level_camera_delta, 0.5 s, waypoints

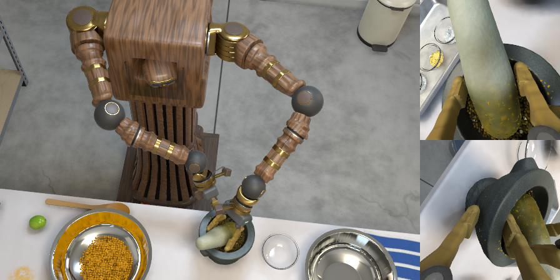R 93 1596 669, 38 80 -46, 26 -57 -78, 33. L 96 1572 577, -44 76 -48, -65 10 76, 71. Camera 1709, 3 86 51, 100 -4 0

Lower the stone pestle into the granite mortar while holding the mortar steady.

R498492501498500499515 L519469521500500500500
